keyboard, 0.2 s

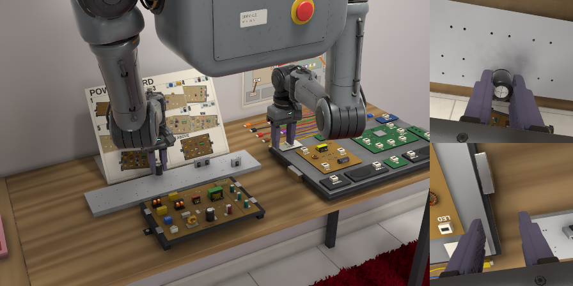R 192 747 1344, 0 100 0, -90 0 -45, 42. L -189 797 1291, 0 100 0, -91 0 -42, 23. Base. Camera 840, -1 49 87, 100 2 0

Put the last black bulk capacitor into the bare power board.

L> d15 r19 s20 e13 x23
